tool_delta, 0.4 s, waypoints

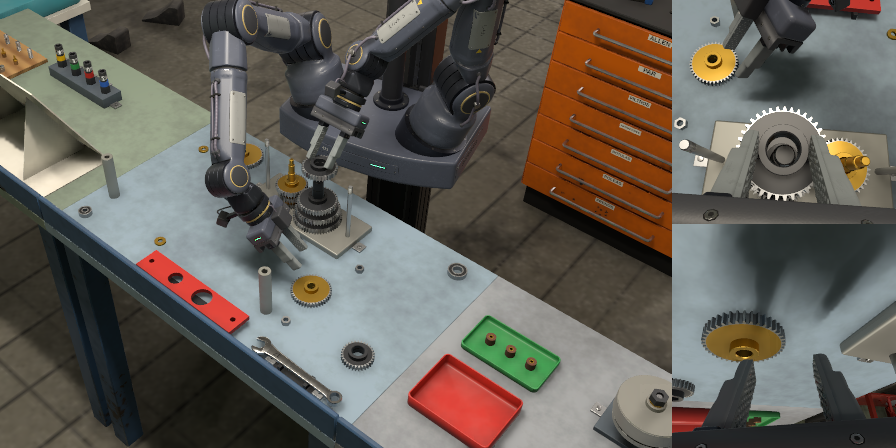R -41 1183 1187, 61 79 -12, 19 -1 98, 45. L 3 1061 1354, -40 79 -47, -76 0 65, 39. Base. Camera 1246, 2 68 74, 100 -3 0

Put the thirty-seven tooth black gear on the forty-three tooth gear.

R482466526519500524500 L498503502500500500490 B500500500
